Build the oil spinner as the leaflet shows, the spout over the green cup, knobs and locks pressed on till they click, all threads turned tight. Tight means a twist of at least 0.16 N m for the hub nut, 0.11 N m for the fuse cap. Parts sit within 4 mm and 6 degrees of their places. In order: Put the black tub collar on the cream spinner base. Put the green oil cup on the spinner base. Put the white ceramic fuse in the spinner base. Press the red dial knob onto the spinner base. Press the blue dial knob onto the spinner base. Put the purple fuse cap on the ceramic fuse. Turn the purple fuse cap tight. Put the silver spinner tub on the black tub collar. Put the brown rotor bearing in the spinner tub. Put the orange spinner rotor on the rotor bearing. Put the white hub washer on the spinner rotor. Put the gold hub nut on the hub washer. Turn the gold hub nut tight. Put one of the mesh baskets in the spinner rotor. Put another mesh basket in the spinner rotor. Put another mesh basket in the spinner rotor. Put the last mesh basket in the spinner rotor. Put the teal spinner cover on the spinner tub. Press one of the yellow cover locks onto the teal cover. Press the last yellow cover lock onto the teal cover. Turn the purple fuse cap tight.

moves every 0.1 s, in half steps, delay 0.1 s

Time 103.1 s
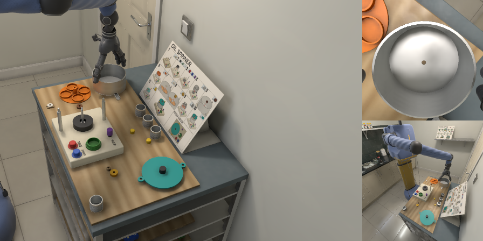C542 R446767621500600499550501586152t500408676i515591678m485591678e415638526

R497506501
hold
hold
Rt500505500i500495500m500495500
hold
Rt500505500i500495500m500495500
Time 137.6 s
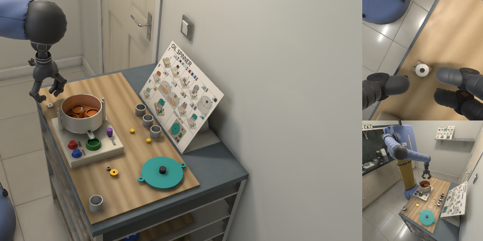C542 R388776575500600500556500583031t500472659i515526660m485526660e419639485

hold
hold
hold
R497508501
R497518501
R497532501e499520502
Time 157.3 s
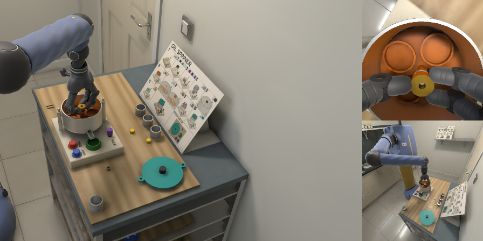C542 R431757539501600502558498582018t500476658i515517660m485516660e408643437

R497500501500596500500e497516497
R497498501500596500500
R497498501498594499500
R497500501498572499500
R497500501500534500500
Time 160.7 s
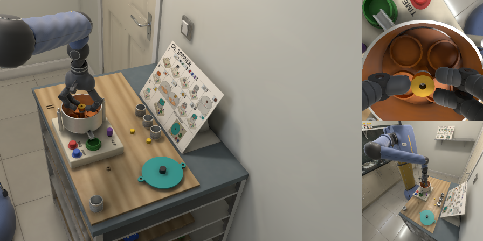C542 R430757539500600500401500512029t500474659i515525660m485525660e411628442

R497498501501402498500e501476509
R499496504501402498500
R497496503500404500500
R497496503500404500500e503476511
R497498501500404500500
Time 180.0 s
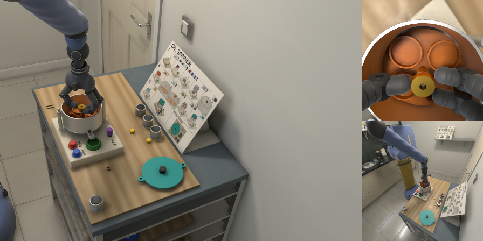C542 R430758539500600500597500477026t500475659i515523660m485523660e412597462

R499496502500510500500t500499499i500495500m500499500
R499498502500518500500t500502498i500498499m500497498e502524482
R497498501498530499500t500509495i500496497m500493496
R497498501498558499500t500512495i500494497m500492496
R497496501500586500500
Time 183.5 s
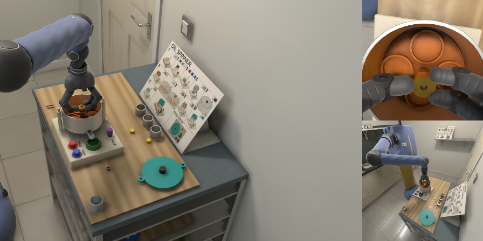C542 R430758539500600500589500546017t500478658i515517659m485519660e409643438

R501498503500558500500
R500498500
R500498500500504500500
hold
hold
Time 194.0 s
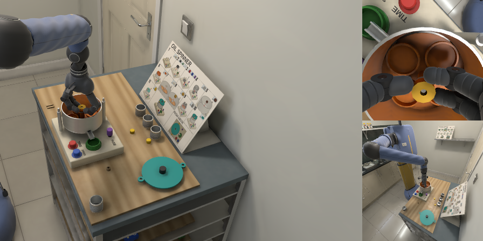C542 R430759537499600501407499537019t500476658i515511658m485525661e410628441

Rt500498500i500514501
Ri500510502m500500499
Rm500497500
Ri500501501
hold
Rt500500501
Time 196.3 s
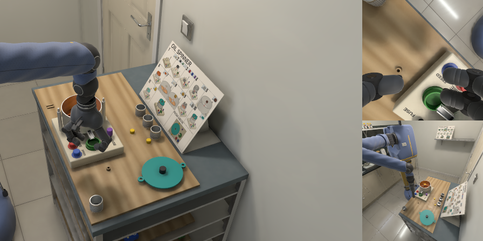C542 R446756485499600501407499537047t500465659i515534660m485534660e390623405

R532524391e468518462
R530522398e474514470
R523526413e479518476
R520520429497500497500e485510482
R514518446
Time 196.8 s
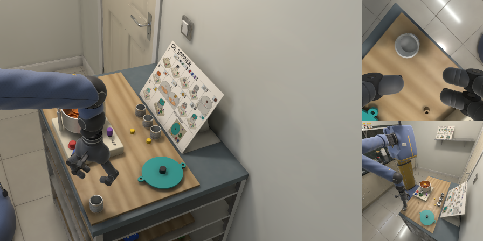C542 R455763456499600501407499537047t500465659i515534660m485534660e381627395

R509514467
R504512482
hold
hold
hold
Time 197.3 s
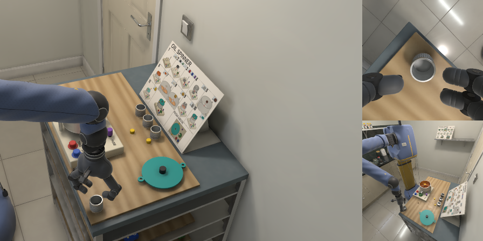C542 R458768447500600499407500537047t500465659i515534660m485534660e380628393

hold
hold
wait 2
R497506503
R497518501
R496532501
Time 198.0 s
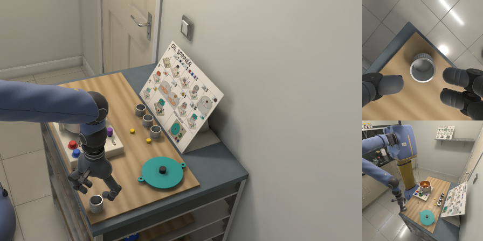C542 R458769447500600499407500537047t500465659i515534660m485534660e380629393

R496540499
R497532501
R497520501
hold
hold
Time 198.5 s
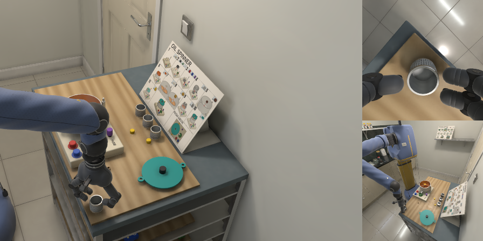C542 R458777447500600499407500537047t500465659i515534660m485534660e381633395

R497496503
hold
Rt500503500i500496500m500497500
Ri500495500m500496500
Rt500503500i500495500m500495500
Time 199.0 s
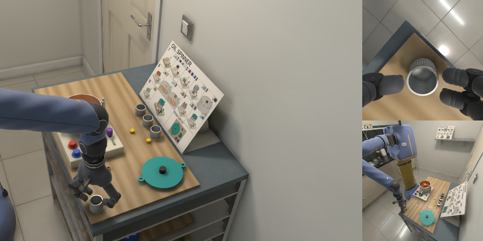C542 R458777447500600499407500537044t500466659i515532660m485533660e381634395

Rt500506500i500495500m500495500
Ri500495500m500495500
Ri500495500m500495500
Rt500498500i500499500m500499500
Rt500500499i500499499m500499499
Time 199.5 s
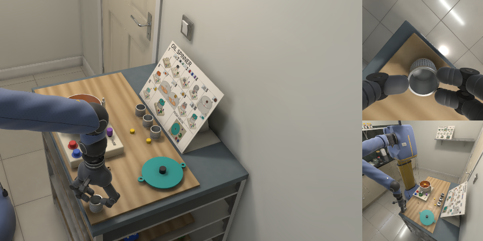C542 R458777447500600499407500537033t500471660i515526661m485527661e381634394

R497494501t500501498i500499499m500499499
R497486501t500503499i500498499m500497499
R496474505
R493468521500498500500
R488464542500494500500e509486510
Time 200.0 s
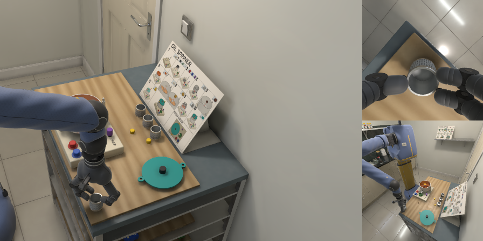C542 R458774447500600499407501537033t500471659i515526660m485526660e381633394

R481458570500488500500e517480518
R473450592500484500500e521480524
R471444606500482500500e526476530
R469442612499482502500e535474541
R468440614499482502500e537476546
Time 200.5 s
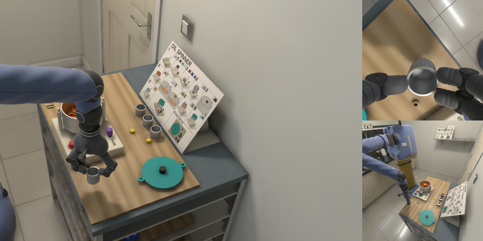C542 R452763469501600499403501524033t500471659i515526660m485526660e384626398

R468442614501482503500e537476548
R466442615501480503500e536476550
R468438616500480500500e538470557
R466440615500482500500e538470561
R469442612500482500500e537472561
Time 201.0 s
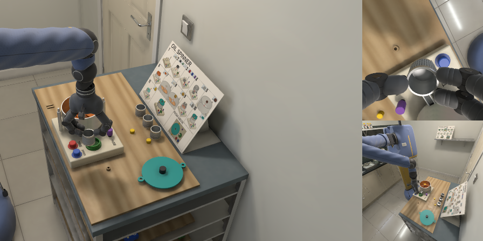C542 R443747499501600499400501507033t500471659i515526660m485526660e394618412

R470446608501480503500e535474565
R471454598499480502500e533474566
R476470583500482500500
R479490569500482500500
R485522546501482503500
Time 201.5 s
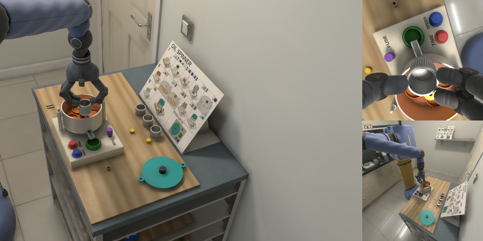C542 R436737525501600499401501490033t500471659i515526660m485526660e403610429

R490546528502482501500
R494558511500484500500
R497558503500488500500
R497542501e505526504
R497524501501498498500
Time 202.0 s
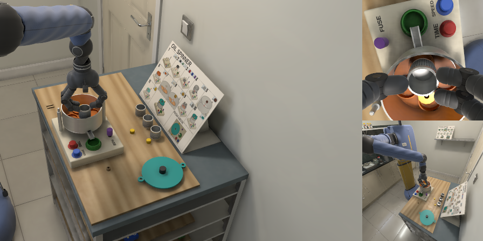C542 R435750530500600499403500476033t500471659i515526660m485526660e408617436

R497508503501498498500
R495502503
hold
hold
R500500500503500499500
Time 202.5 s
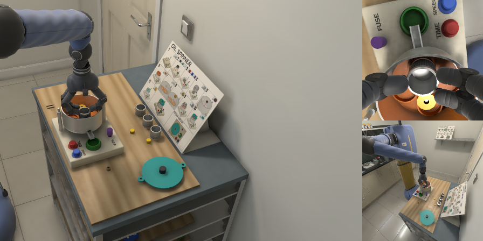C542 R435752530501600499403501475033t500471659i515526660m485526660e408619437

R503504499503500497500
R501508498
R497510501
R497506503
hold
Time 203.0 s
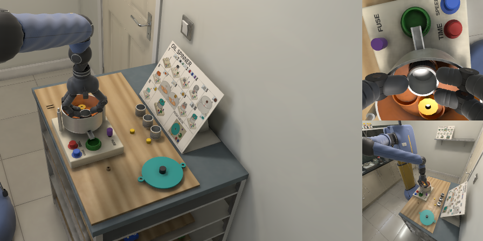C542 R435754529502600501403502475033t500471659i515526660m485526660e408621435

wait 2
R497498501t500501499i500499500m500499499
Rt500499500i500499500m500499500
Rt500498500i500502500m500502500
Rt500498500i500503500m500503500
Rt500499500
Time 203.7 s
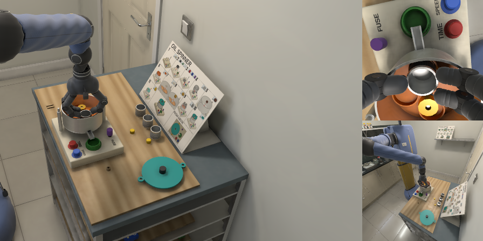C542 R435755529502600501403502475034t500470659i515525660m485526660e408621435

Ri500502500
hold
Rt500501500
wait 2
R497486501t500496500i500505500m500505500
R499474504
R507464511500504500500
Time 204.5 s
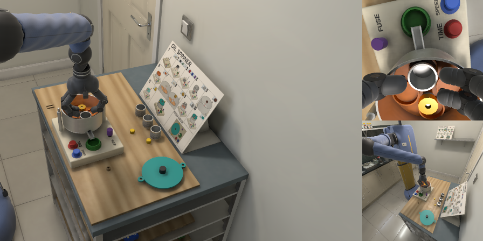C542 R436753529502600501403502475041t500468659i515531660m485531660e407621435

R518462521500510500500
R542464539500520500500t500499500
R561472556499526502500e523490563
R576486568497528501500
R584496577498530499500
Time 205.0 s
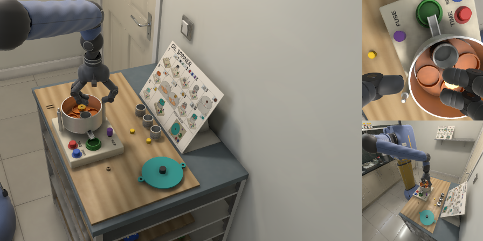C542 R446745539501600501400501490046t500465659i515534660m485534660e410617443

R585502579500530500500
R586504577501530498500
R586510577499530497500
R584518577499530497500e520534610
R576528570501530498500e514540604
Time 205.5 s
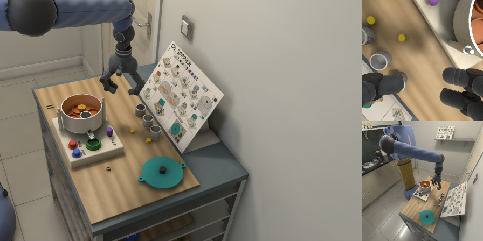C542 R470747559500600500402500518046t500465659i515534660m485534660e417622469

R564542560501530498500e509550598
R550554546499528497500
R537560534499528496500
R519566519501526498500
R511552510501520498500
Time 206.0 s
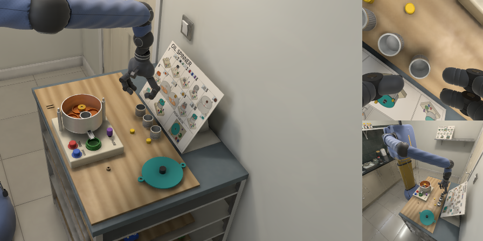C542 R484761572499600499410500544046t500465659i515534660m485534660e419634493

R503536503501512498500
R497520503
R497506503
R497500503
hold
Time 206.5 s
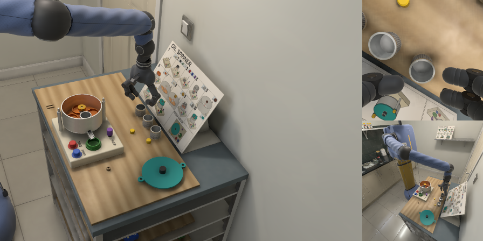C542 R486768573499600500414500551046t500465659i515534660m485534660e419642496

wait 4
R498498499
hold
hold
hold
R495506503
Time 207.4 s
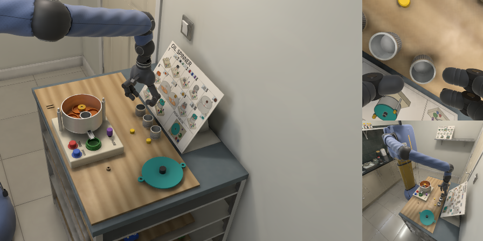C542 R486768573500600500414500550046t500465659i515534660m485534660e419642496

R496516501
R497528501
R497536501
R497532501
R497516501499502497500
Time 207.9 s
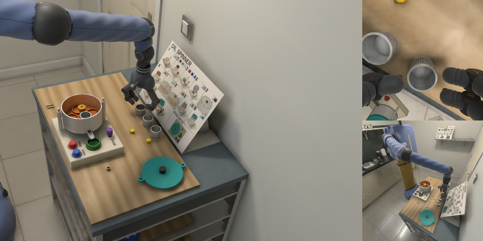C542 R486776573499600500414499550046t500465659i515534660m485534660e419646498

R497504501
R496500501500500500500
hold
hold
Rt500503500i500496500m500495500
Ri500495500
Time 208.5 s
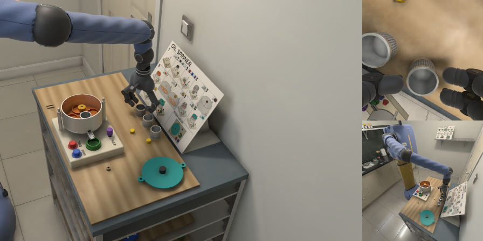C542 R486777573500600500414500551046t500465659i515534660m485534660e418648498

Rt500504500i500495500m500495500
Rt500505500i500495500m500495500
Rt500505500i500495500m500495500
Ri500495500m500495500
Rt500499499i500500499m500499499
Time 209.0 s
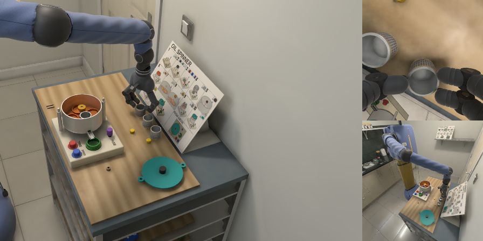C542 R486777573500600500414500551034t500471659i515527660m485527661e418648498

Rt500501498i500499499m500498499
R497496501t500502498
R497484501t500503499i500498500m500498499
R497468501m500497499
R494442500500502500500i500497499
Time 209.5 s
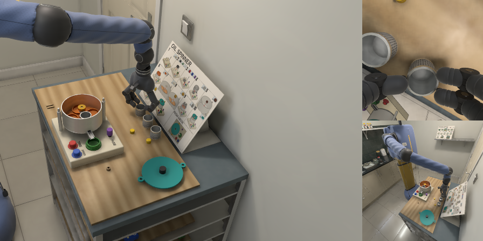C542 R486776573500600500414500551034t500470659i515526660m485526660e419647498

R491418497500504500500
R479404489500506500500e503442465
R461398478500508500500
R439402467500510500500e498416436
R424410456499510502500e493416428
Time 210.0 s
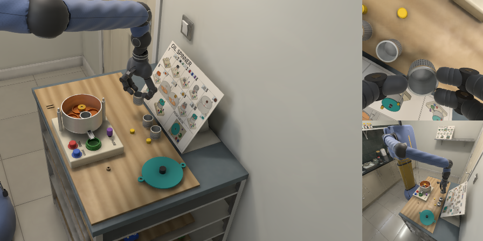C542 R481756570501600500416501555033t500470659i515526660m485526660e419634487

R410422447499510502500e486416422
R401442442499510504500e482438420
R401444442499510504500e480452415
R398462440499510504500e479476413
R408482448499510502500e481492426
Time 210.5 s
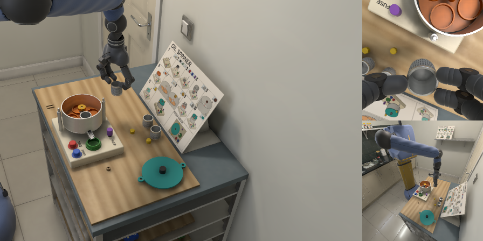C542 R458737556501600500422501562033t500470659i515526660m485526660e415613463

R422504457499510504500
R441536468499510504500
R459556478499510502500
R476564490499508502500
R488560498499506502500
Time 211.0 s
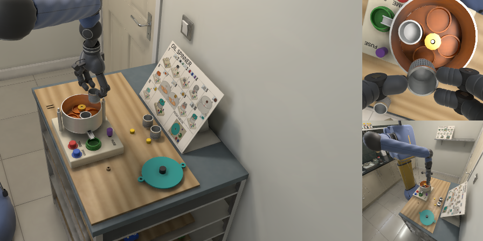C542 R441741545501600500428501569033t500470659i515526660m485526660e412616449

R496544501e504528501
R496524501500502500500e502514501
R496508501
hold
hold
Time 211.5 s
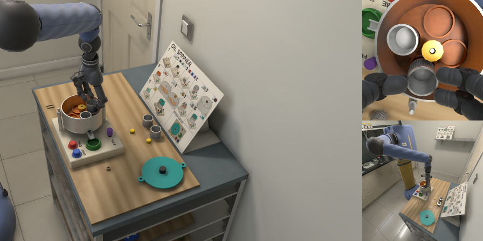C542 R439752544500600500430500572033t500470659i515526660m485526660e413622449

hold
hold
hold
R499496504
hold
hold
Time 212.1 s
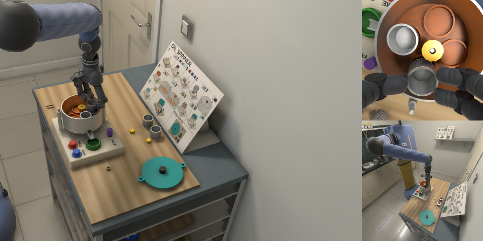C542 R439752544500600500430500572033t500470659i515526660m485526660e413622449

hold
R497500501501500503500
R497504501
R497508501
R495510503
R495508503
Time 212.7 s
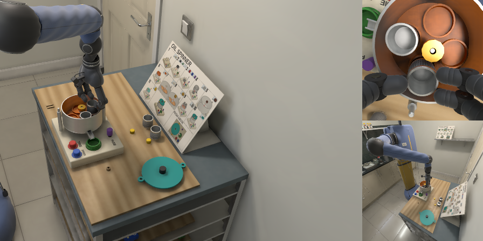C542 R439754544499600500430499572033t500470659i515526660m485526660e413623449

hold
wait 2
Rt500502500i500499500m500499500
Rt500499500i500499500m500499500
Rt500498500i500502500m500502500
Rt500497500i500503500m500503500
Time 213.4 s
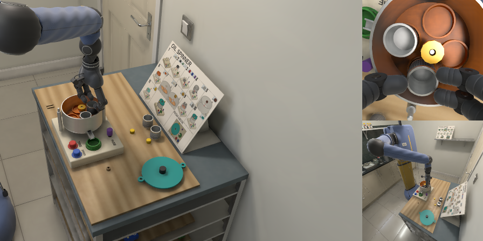C542 R439755544499600500430499572034t500469659i515526660m485526661e413624449

Rt500499500
Rt500501500i500502500
hold
hold
R499486502t500496500i500505500m500505500
R499474502
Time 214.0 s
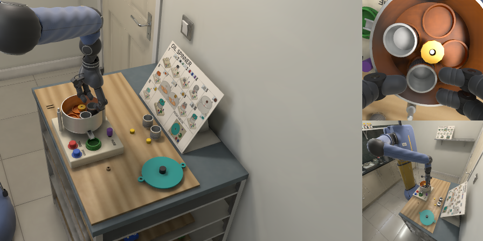C542 R439754544499600500430499572038t500469659i515529660m485529661e413624449

R507458504500498500500
R516450508500496500500
R538456513500492500500
R560474516498490499500e508482532
R584496520498490499500e513494549
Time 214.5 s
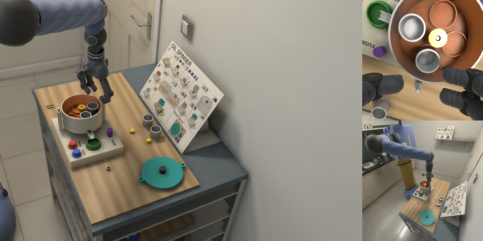C542 R445745546499600501427499568046t500465659i515534660m485533661e413619450

R601512525500488500500e517508563
R607526525501488498500
R607532525499490497500
R604540524499490497500
R599544525501488496500
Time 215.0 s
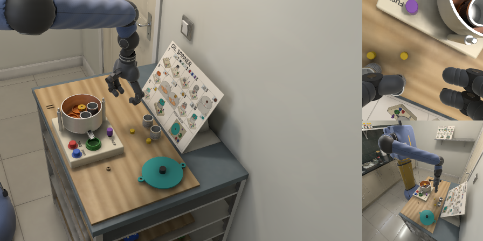C542 R473751552498600500421498561046t500465659i515534660m485534661e417621467

R585546522502488494500e510542584
R570550517499490496500
R550548515499490496500
R529548508499492496500
R513532504
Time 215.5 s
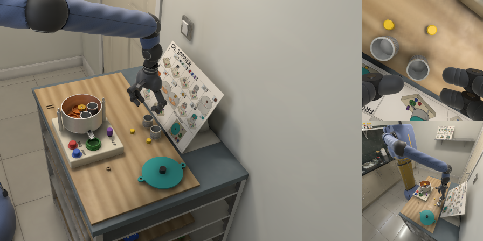C542 R493764557498600500415499552046t500465659i515534660m485534661e419631488

R504520501501498496500
hold
hold
hold
hold
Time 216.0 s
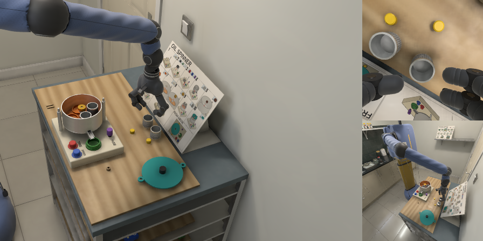C542 R495768557500600500414500551046t500465659i515534660m485534661e419635490

R497508501
R497520501
R497532501
R497536501
R497532501
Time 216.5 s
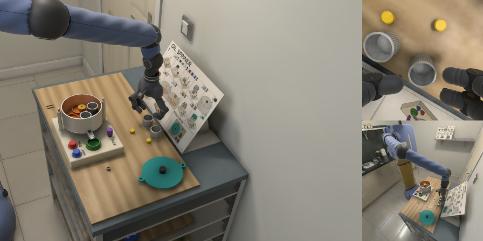C542 R495773557500600500414500551046t500465659i515534660m485534661e419638491

R498520499
hold
hold
R496496501
hold
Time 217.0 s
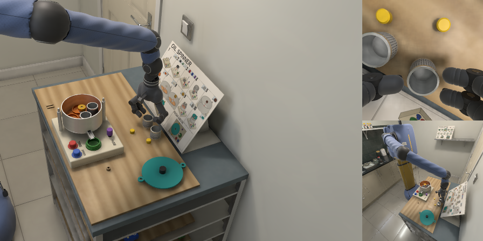C542 R495777557500600500414500551046t500465659i515534660m485534661e419642492

Rt500503500i500495500m500497500
hold
Ri500495500m500494500
Rt500506500i500495500m500494500
Ri500495500m500494500
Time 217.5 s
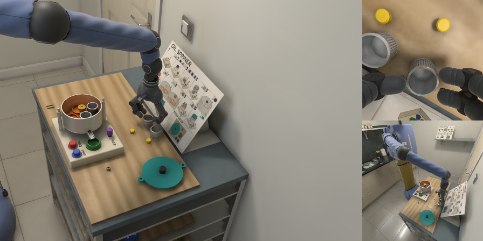C542 R495777557500600500414500551038t500468659i515528660m485529661e419642492

Ri500495500m500494500
Rt500499499i500499499m500499499
Rt500501498i500498499m500498498
R497496501t500502498
R497484501t500504498i500498499m500497499
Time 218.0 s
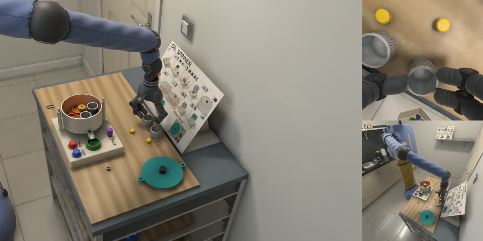C542 R495777557500600500414500551034t500470659i515526660m485526660e419642492

R497468501
R497442501498504499500t500503499
R496420501498508499500
R485404499500514500500
R471400492499520502500
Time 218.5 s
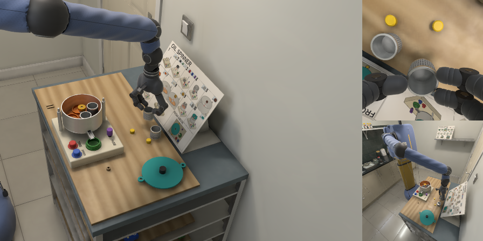C542 R494764557501600500416501555033t500470659i515526660m485526660e419635489

R449406487499522502500e496448448
R430418481499522502500e493452434
R409430476499524502500e487460418
R394444471499524502500e484474410
R382456467499524502500e481470418
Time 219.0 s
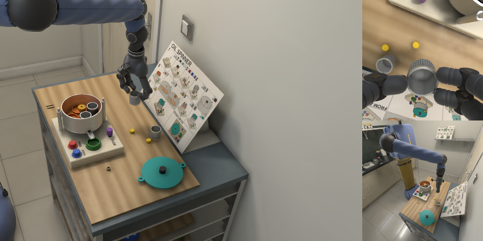C542 R477742551502600500430501571033t500470659i515526660m485526660e418620470

R381464466501524503500e478456427
R378468468501524504500e477462431
R378470468501524504500e477482431
R379476466499524504500e477496431
R382486467499522504500e479506438
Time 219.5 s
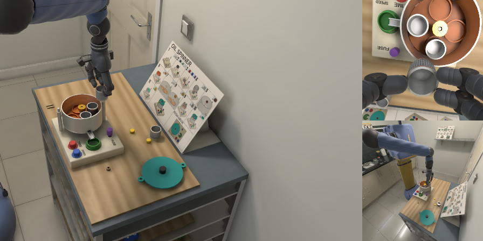C542 R446733541502600500447501585033t500470659i515526660m485526660e411610448

R394504471499522502500e482516447
R409524476499524502500e487524462
R432550483499524504500e496538480
R454564491499522504500e501548485
R474568496499520502500e503550492
